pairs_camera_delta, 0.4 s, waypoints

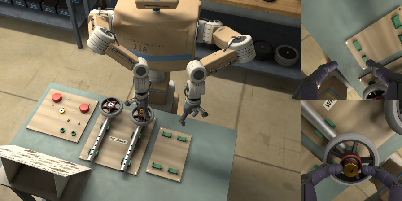R -45 59 1507, -1 59 81, -46 -72 52, 31, tips 0 -24 130, 0 24 130. L 179 87 1393, -1 59 81, -73 54 -41, 57, tips 0 37 146, 0 -36 147. Base. Camera 1344, 1 -59 -81

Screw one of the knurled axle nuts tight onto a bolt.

R: position x=+0 y=+1 z=-1 rotation rx=+0.7 ry=-29.9 rz=-41.5 thumb thumb_x=+0 thumb_y=+0 thumb_z=+1 index index_x=+0 index_y=+0 index_z=+0 | L: position x=+0 y=+0 z=+0 grip=+1 thumb thumb_x=+0 thumb_y=+0 thumb_z=+0 index index_x=+0 index_y=-1 index_z=+0 | base forward=+0 left=+0 turn_left=+0.0
